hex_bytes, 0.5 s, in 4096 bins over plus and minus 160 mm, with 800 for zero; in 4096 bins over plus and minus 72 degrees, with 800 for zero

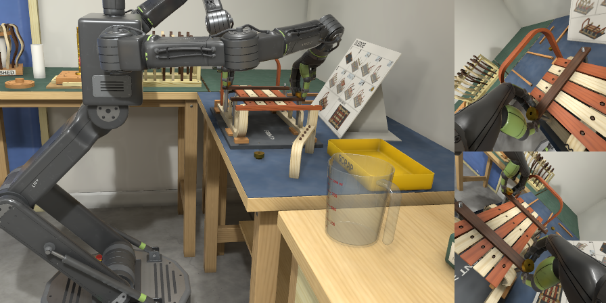R 233 293 1424, 0 100 0, -31 0 95, 26, tips 14 26 124, 24 67 125, 6 67 126, -10 42 56, -22 42 51. L 9 293 1557, -1 100 0, -19 0 -98, 26, tips 15 -26 124, 24 -68 125, 6 -67 125, -10 -42 56, -22 -42 51. Base. Camera 1264, 1 33 95, 100 -4 0

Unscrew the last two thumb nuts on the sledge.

8148077F98057FCD49A5D8047EB8007FA8168008008118008027EF86F7FD7EA84D7F77FB801800804D4AA827FF8138018007F48008007ED7FF8048208647FF80F840800800800
